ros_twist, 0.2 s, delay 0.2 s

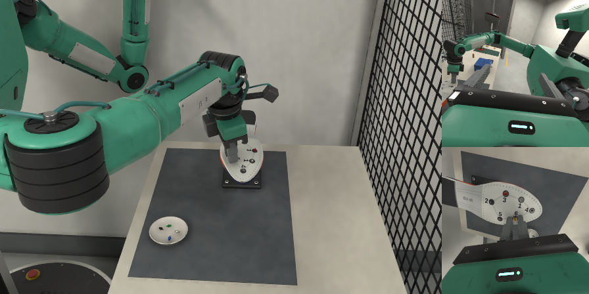R 629 -8 175, 8 18 -98, 37 -92 -14, 12. L 337 249 483, -10 -99 -7, -99 10 11, 110. Camera 670 -768 713, -7 82 -56, 100 7 -1

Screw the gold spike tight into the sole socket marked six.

right_twist: {linear: {x: 0.000, y: 0.000, z: 0.000}, angular: {x: 0.00, y: 0.00, z: 0.00}}
right_gripper: {position: 0.012}
left_twist: {linear: {x: 0.000, y: 0.000, z: 0.000}, angular: {x: 0.00, y: 0.00, z: 0.00}}
left_gripper: {position: 0.110}
